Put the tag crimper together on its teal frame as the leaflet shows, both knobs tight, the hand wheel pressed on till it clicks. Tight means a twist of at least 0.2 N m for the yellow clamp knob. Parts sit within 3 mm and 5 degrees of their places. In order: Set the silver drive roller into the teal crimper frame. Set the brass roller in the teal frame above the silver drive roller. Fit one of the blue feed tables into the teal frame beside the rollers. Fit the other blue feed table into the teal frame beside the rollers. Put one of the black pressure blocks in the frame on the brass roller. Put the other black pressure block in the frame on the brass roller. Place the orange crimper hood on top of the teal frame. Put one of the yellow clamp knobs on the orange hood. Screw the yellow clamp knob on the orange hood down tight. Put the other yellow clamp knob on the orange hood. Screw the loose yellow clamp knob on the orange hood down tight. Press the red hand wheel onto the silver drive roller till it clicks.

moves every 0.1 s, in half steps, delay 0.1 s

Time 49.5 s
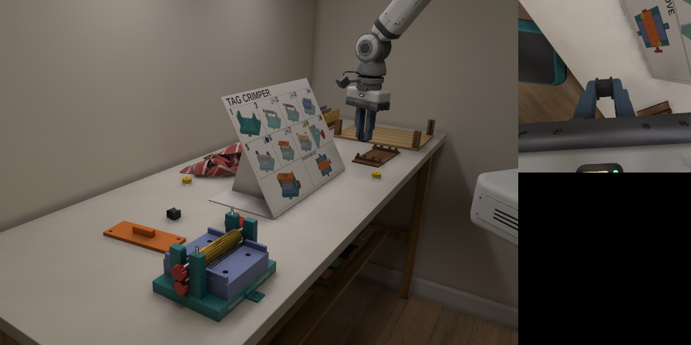C520 R567579529500600500445500583021e614453484

R499500498 B500500555
R498500497 B500501573
R498500497500498500500 B501502586
B501503594
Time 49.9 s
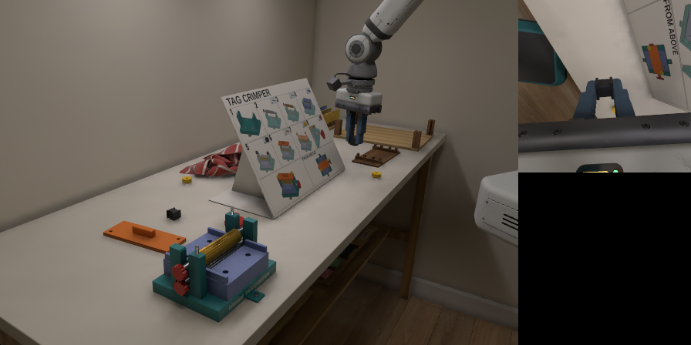C520 R557579518500600500436500577021e610453479

R499498498 B502504595
B503506590
B502507576
B502508557
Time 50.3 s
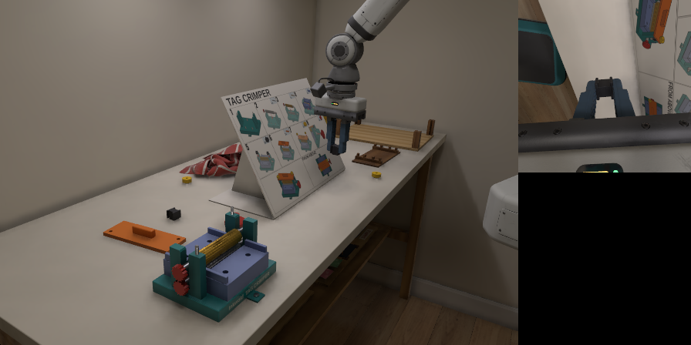C520 R542578495500600500422500562021e602453469

R499502503 B501509534
R500500504 B503510521
B508511520
B517511531
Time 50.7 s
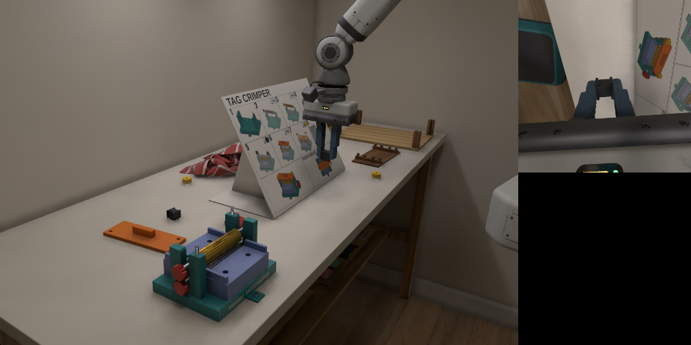C520 R535579486500600500416500555021e597453464

B527512539
B535512548
R500502500 B541512559
B545513568
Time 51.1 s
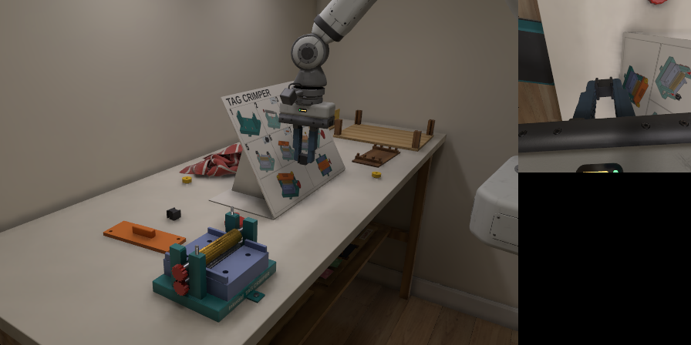C520 R520578478500600500410500544021e586453463

R499500498 B548515576
B550517581
B548518579
R502500499 B544519574
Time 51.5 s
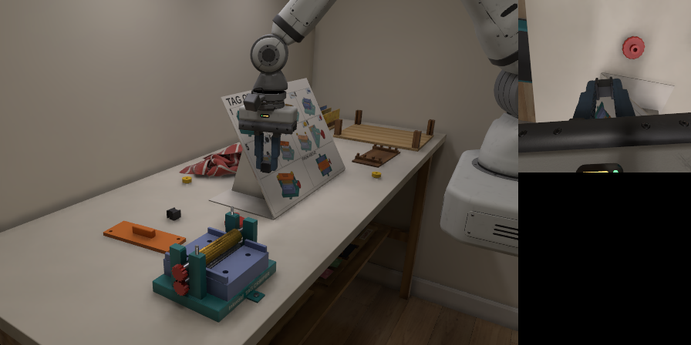C520 R499579463500600500403500525021e567453461

B539522560
B531524545
B521525530
R504496503 B512527509
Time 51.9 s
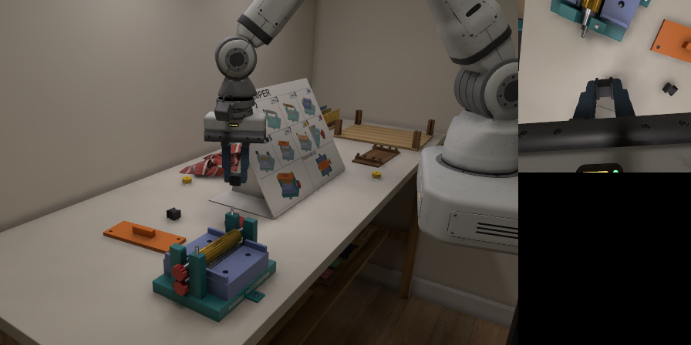C520 R486579445500600500400500507021e551453456

hold
R501498502498502501500
hold
R500500500
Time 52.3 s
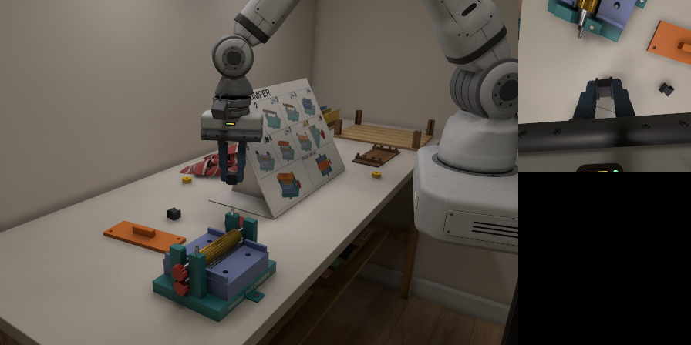C520 R485579447500600499400500508021e550453457

hold
hold
hold
hold
R500504500 B500500500
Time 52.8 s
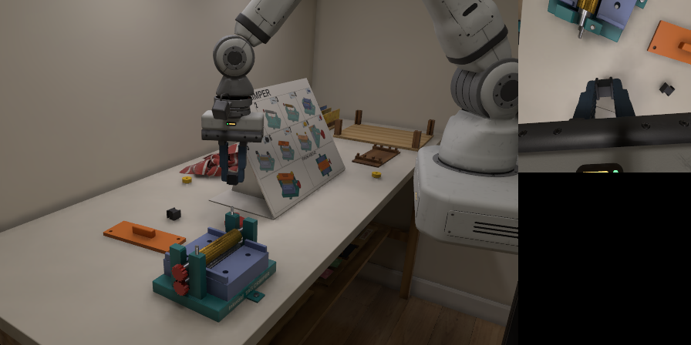C520 R485579447500600500400500508021e550453457

R500516500e500516500
R503532498e502534499
R499548503e501546502
R495556507e495550503
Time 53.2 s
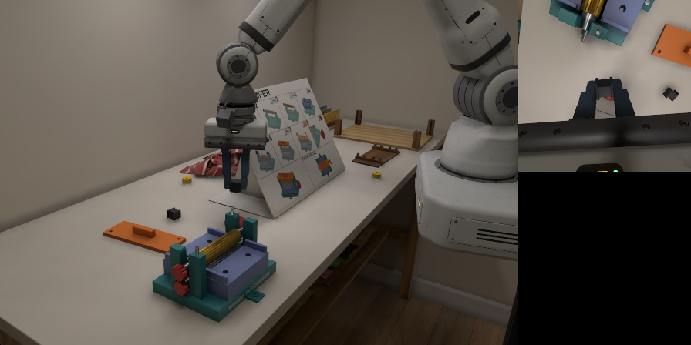C520 R486583445499600500400499507021e551456456

R500552504500502500500e494548501
R501544502e498544501
R501536502e505540502
R501520502e508528502
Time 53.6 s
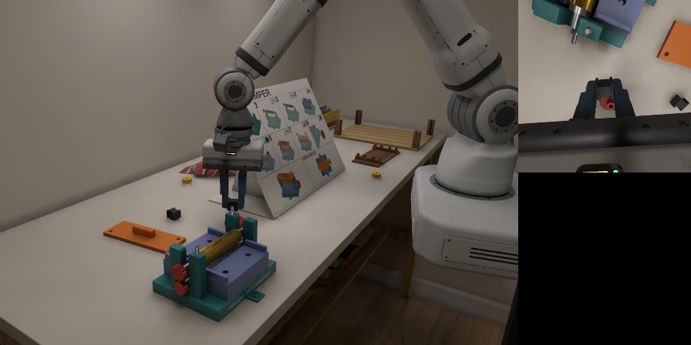C520 R485594447500600500400500508021e549466456

hold
hold
R499500498
hold
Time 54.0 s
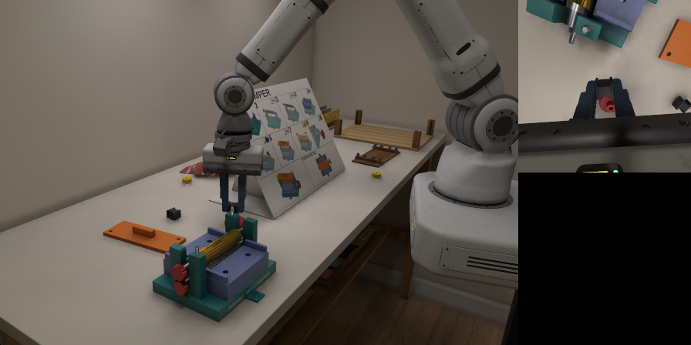C520 R485595447500600500400500508021e550469457

hold
R502484499500490500500
R502472495500478500500
R504468486500468500500
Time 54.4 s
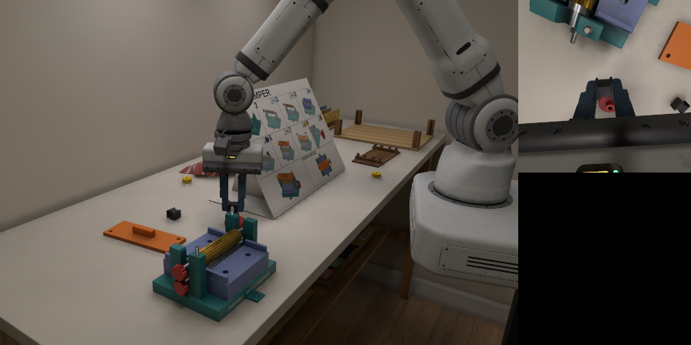C520 R485593447500600500400500504021e550469457

R507478476500464500500
R507482471500462500500
R508482470500460500500
R508482470500460500500
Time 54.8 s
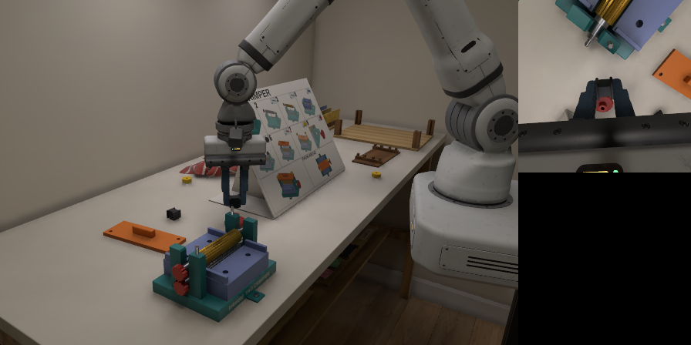C520 R486589442500600500402500479021e554467455

R507482471500462500500
R507482471500462500500
R508482470500462500500
R508484470500460500500
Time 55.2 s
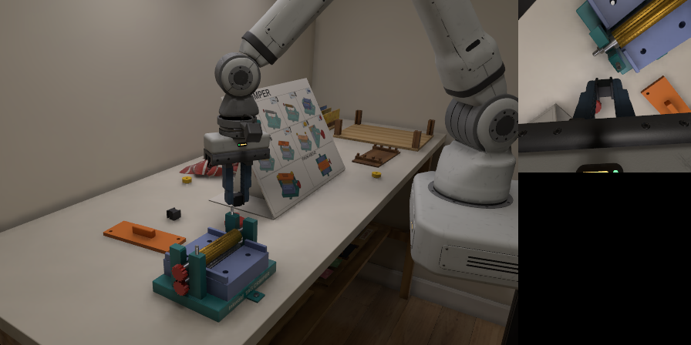C520 R488585436500600500412500453021e556465453

R508484470500460500500
R507482471500462500500
R507482471500462500500
R508486473499462498500
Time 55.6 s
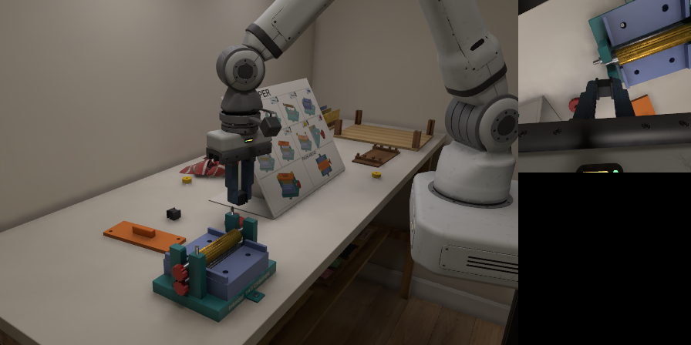C520 R489582430500600500428500431021e559464451

R507494476499462498500
R503512485498472501500
R502528495498484501500
R500526500500494500500
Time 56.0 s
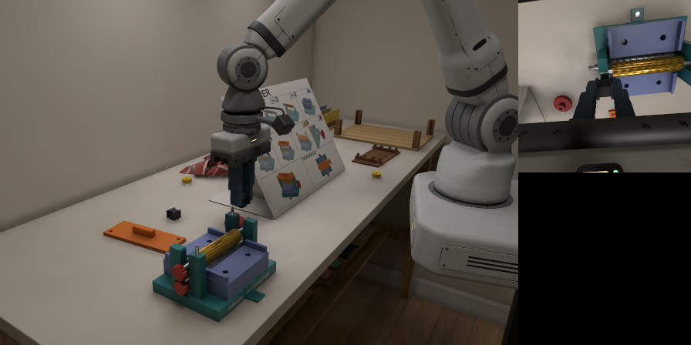C520 R490582426500600500445500416021e560464449

hold
hold
hold
hold
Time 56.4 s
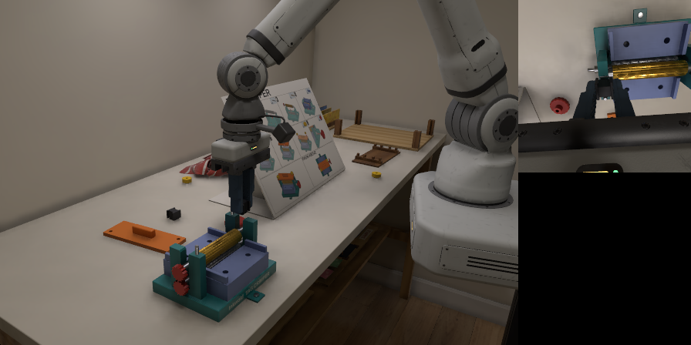C520 R490584426500600500447500415021e558465448

R501508502
R501518502500502500500
R499528503
R499530503
R500528500
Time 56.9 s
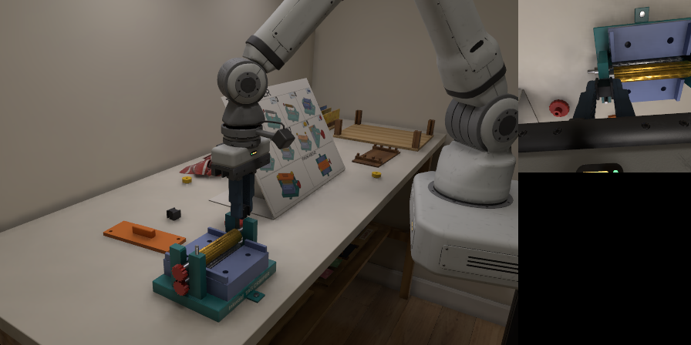C520 R490587426500600500446500416021e556466448

R502524499
R500516500
hold
hold
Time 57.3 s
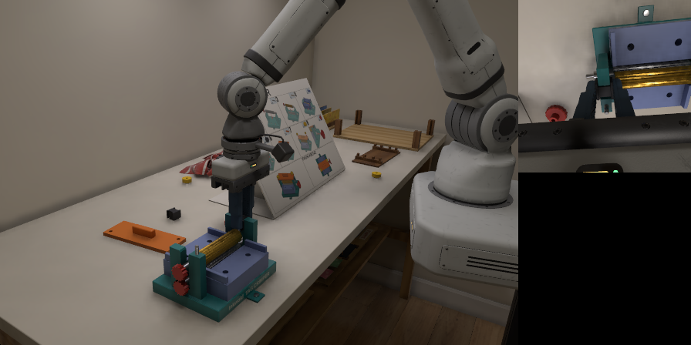C520 R490592426500600500446500416021e554468447

hold
R502502499500500500513
hold
hold
R500500500
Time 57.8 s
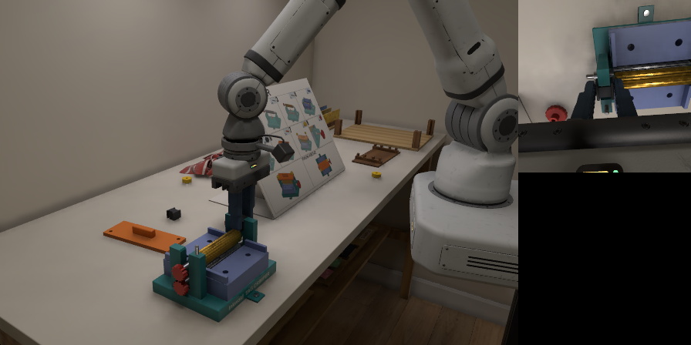C520 R491592426500600500446500416029e554468447

hold
hold
R500484500
R500458500
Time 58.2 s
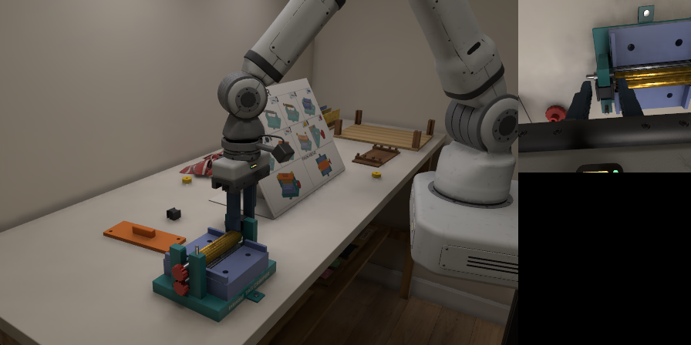C520 R491592426500600500446500416034e554468447

R499440503500506500500
R497442506500518500500
R487464514500530500508
R476490527500536500500
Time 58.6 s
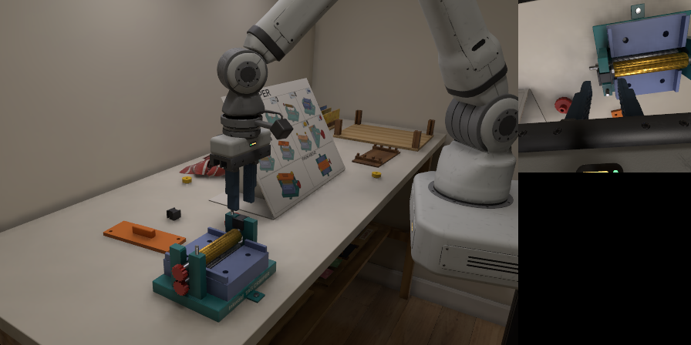C520 R490582427500600500439500420034e559464449

R466506537500538500500
R462512542500540500500
R462514542502540499500
R463514544502540499500
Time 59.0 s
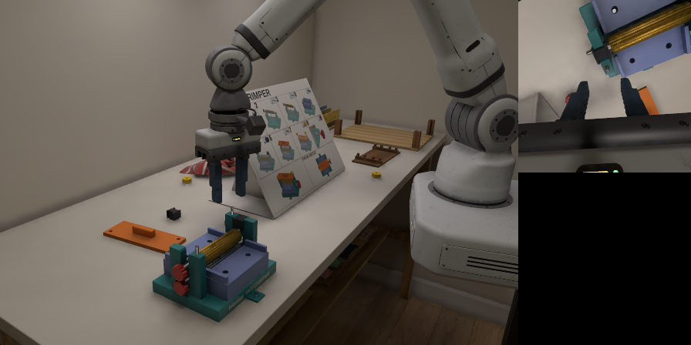C520 R483583434500600500420500440042e556466452

R463514544500540500500
R463514544500540500500
R462512542501540502500
R462514542501540502500
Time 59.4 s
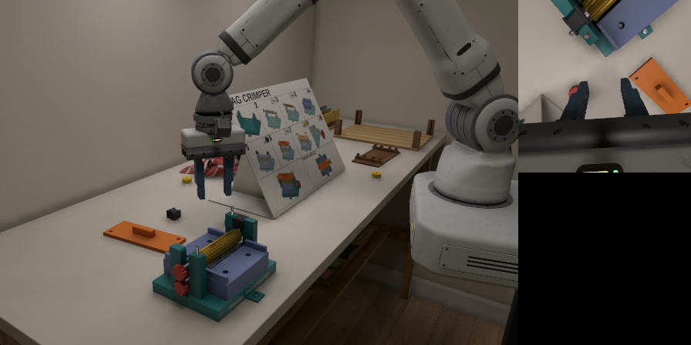C520 R476586443501600500407501464042e550470455

R463514544500540500500
R463512544500540500500
R462512542500538500500
R463512541500538500500
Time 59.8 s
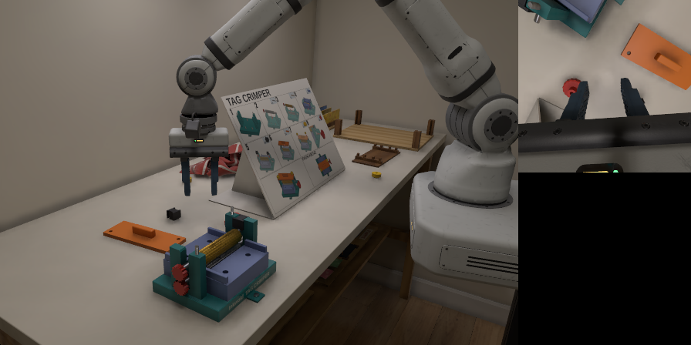C520 R468588452500600500400500492042e544474459

R463514541500540500500
R462514542501540502500
R463514544501540502500
R463512544500540500500
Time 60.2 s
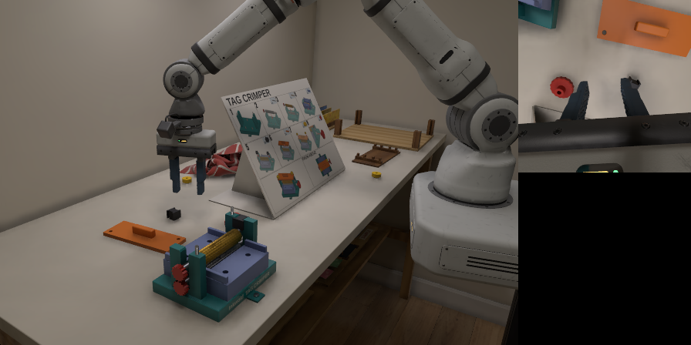C520 R460591460500600500402500520042e538479463

R463512544500540500500
R463514541500540500500
R468518536500538500500
R474528528500538500500
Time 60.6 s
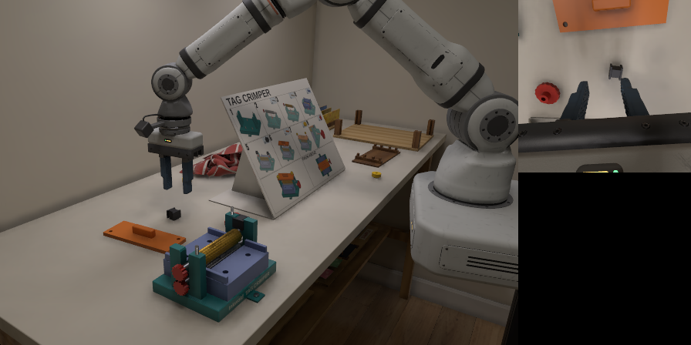C520 R453594469500600500411500546042e533485467

R485540518500532500500
R495548507501520502500
R498538501501510502500
R502520499
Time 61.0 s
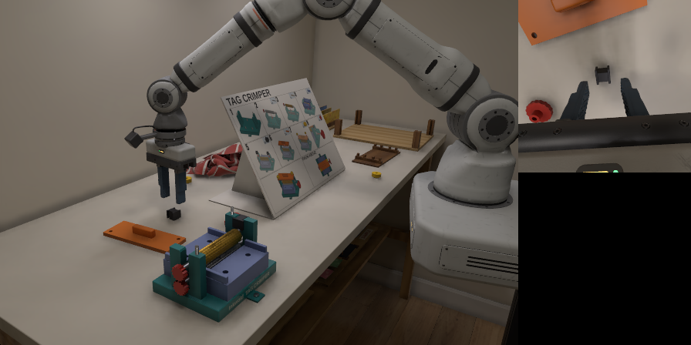C520 R450602472500600500422500562042e528491469

hold
hold
hold
R501516497500498500500
R501530497500496500500
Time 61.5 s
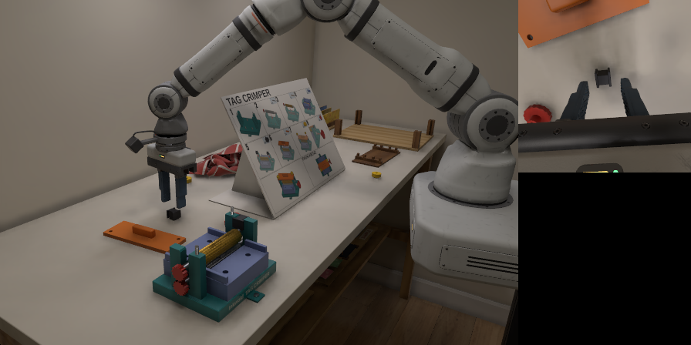C520 R450603472500600500422500563042e528492469

R500538496499496498500
R499530498500496500500
R501518497
R502506499
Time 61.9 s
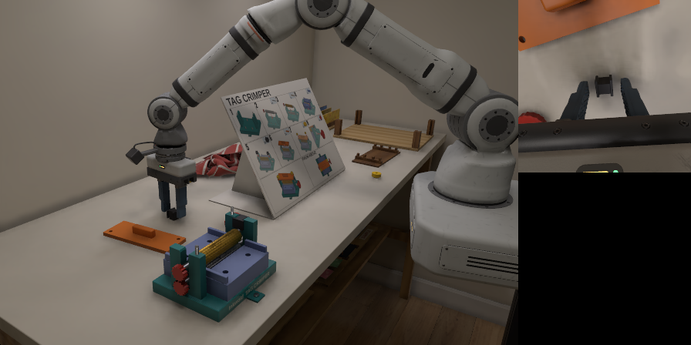C520 R450610472500600500421500561042e525496469

hold
R501500502500500500460
R500500500500500500460
R500498500500500500460
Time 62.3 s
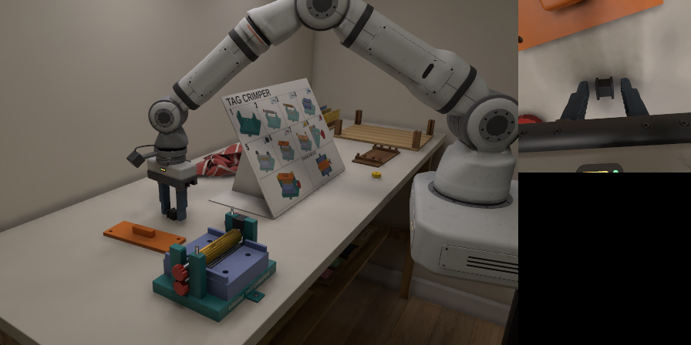C520 R450611472500600500420500561040e525496469

hold
hold
R500500500
hold
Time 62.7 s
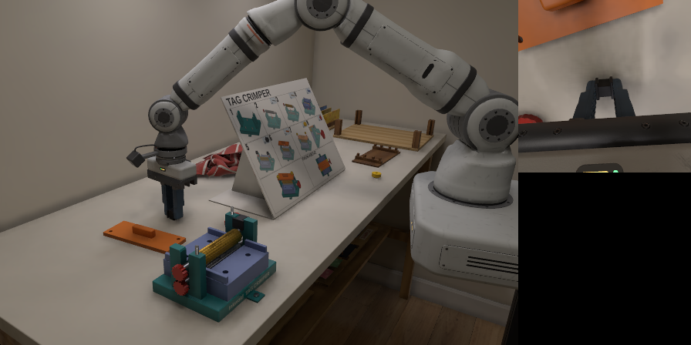C520 R450611472500600500420500561021e525496469

hold
R504472491500506500500
R506448478500512500500
R512442456500524500500
R519458439499534498500
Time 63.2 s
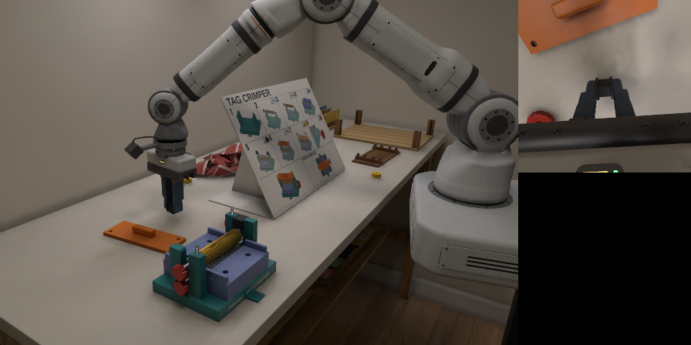C520 R451604469500600500424500565021e527493468

R521470427499538498500
R523474426500540500500
R521476427500540500500
R521476427499540498500
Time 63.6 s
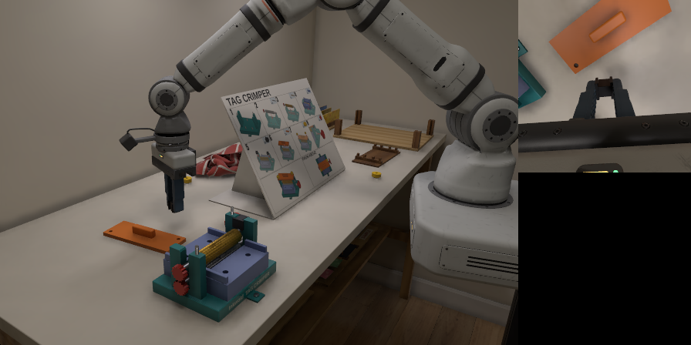C520 R455598455500600500444500583021e531487461

R521476427499540498500
R521476427500540500500
R521474427500540500500
R521476427500540500500
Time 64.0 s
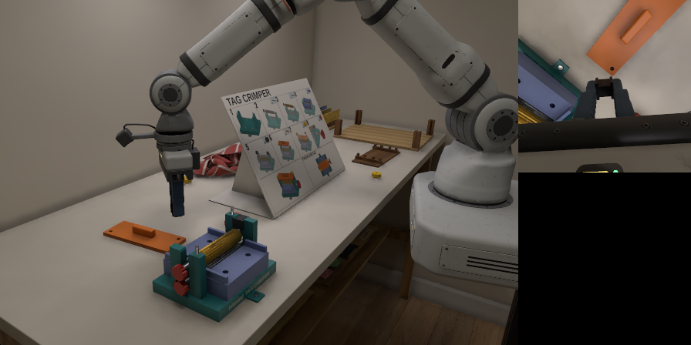C520 R459593440500600500469500595021e535483454

R521476427500540500500
R521476427499540498500
R521476427499540498500
R519476428498540501500
